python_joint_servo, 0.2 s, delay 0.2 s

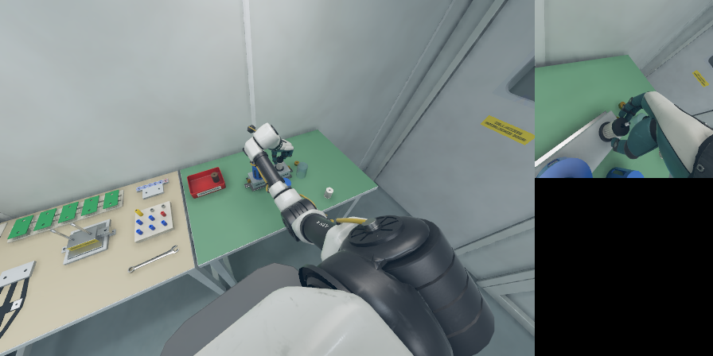R joints 30 13 75 -23 -92 67, 522 -434 117, -1 0 -100, 24 -97 0, 40, tips 16 20 125, 23 74 126, 6 74 126, -10 41 60, -22 40 55. Torso joints 453. Base. Head -34 50. Camera 56 -47 701, 53 -36 -77, -56 -83 0
arm.servo_j([0.519, 0.235, 1.305, -0.402, -1.605, 1.170])
arm.gripper.move(0.040)
arm.move_thumb(0.016, 0.020, 0.125)
arm.move_index(0.023, 0.074, 0.126)
arm.move_middle(0.006, 0.074, 0.126)
arm.move_ring(-0.010, 0.041, 0.060)
arm.move_little(-0.022, 0.040, 0.055)
torso.move(0.453)
base.move(0.000, 0.000, 0.000)
head.move(-0.597, 0.874)

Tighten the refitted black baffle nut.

arm.servo_j([0.310, 0.476, 1.598, 0.218, -1.310, 0.416])
arm.gripper.move(0.039)
arm.move_middle(0.006, 0.075, 0.126)
arm.move_ring(-0.010, 0.039, 0.064)
arm.move_little(-0.021, 0.039, 0.059)
